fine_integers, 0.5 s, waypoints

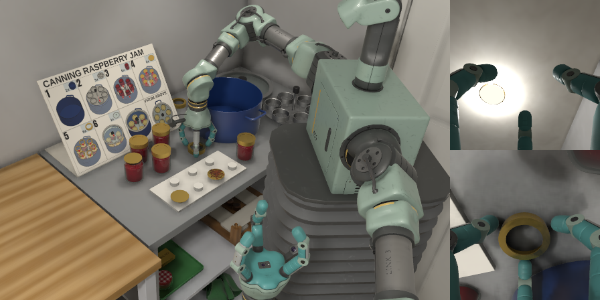R 386 -362 16, -1 0 -100, -7 -100 0, 67, tips 0 -42 147, 36 21 146, -36 21 147. L 301 390 394, 0 0 100, 12 -99 0, 71, tips 0 44 146, 38 -22 146, -38 -22 146. Base. Camera 441 919 926, -9 -81 -58, -100 8 6
38629,-36216,1606,31377,-1073,-90,6721,0,-4185,14668,3585,2083,14634,-3599,2068,14658,30060,39005,39406,64,30,-30252,7121,0,4352,14631,3772,-2164,14623,-3795,-2190,14626,0,0,0

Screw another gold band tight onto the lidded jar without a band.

38593,-36182,1488,31393,-1026,-70,4096,0,-3312,14644,2854,1689,14610,-2903,1697,14714,30043,39019,39406,66,18,-30251,7114,0,4310,14632,3727,-2219,14630,-3781,-2174,14628,-1,17,3
